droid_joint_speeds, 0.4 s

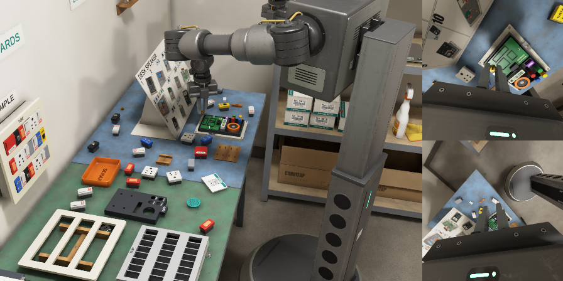R joints 118 39 -115 135 -70 10 97, 400 -255 325, 0 0 -100, -100 7 0, 17. L joints 77 7 -104 79 -72 -10 123, 510 72 92, 0 0 -100, -63 -78 0, 13. Torso joints 882. Base. Camera -475 1345 1045, 49 -66 -56, -80 -60 2

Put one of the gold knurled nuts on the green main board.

[0.00, -0.01, 0.00, 0.00, 0.00, 0.00, 0.01, 0.85, -0.13, -0.37, 0.03, -0.44, 0.00, -0.02, 0.36, 1.00, 0.000, 0.000, 0.000, 0.000]
